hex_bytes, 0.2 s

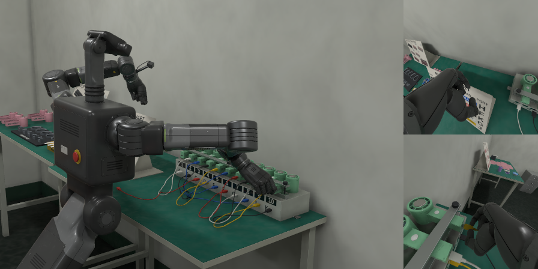R 253 675 1793, 37 90 24, 62 -4 -78, 2, tips 16 34 106, 18 57 108, 7 45 63, -10 43 56, -22 42 51. L -250 454 2318, 28 95 -11, -4 -10 -99, 13, tips 17 -27 107, 17 -67 108, 7 -43 74, -10 -40 66, -22 -40 59. Base. Camera 776, 0 25 97, 100 -1 0

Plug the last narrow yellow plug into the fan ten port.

8008008007E2810817FFF80F8507C58157C27BD800800800800800800800800800800800800800800800DC0800800800800800800800800800800800800800800800800800800
